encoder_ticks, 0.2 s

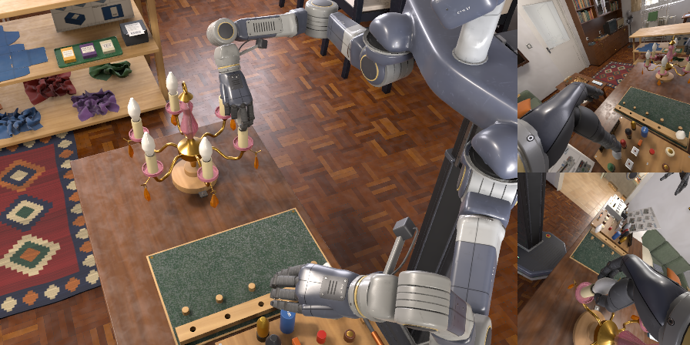R joints 78 83 -83 83 118 -94 -85, 405 -356 241, 0 -2 -100, -3 100 -2, 25, tips 15 27 124, 24 66 125, 6 67 125, -10 40 59, -21 40 53. L joints 50 72 -19 79 85 -111 -6, 487 309 432, -7 -41 -91, -85 50 -16, 96, tips 15 12 123, 21 -106 124, 4 -106 125, -13 -107 122, -28 -104 102. Torso joints 641. Base. Camera 733 751 1217, -22 -66 -72, -95 32 0
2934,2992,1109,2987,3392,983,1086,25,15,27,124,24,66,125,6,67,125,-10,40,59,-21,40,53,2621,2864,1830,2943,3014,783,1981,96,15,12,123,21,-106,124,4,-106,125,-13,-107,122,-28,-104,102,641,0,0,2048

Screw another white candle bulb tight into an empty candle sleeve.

3043,2986,1096,3109,3348,1156,1339,10,16,49,117,23,55,122,6,57,121,-10,40,58,-21,40,52,2621,2863,1829,2943,3013,784,1980,96,15,12,123,21,-106,124,4,-106,125,-13,-107,122,-28,-104,102,641,0,0,2048
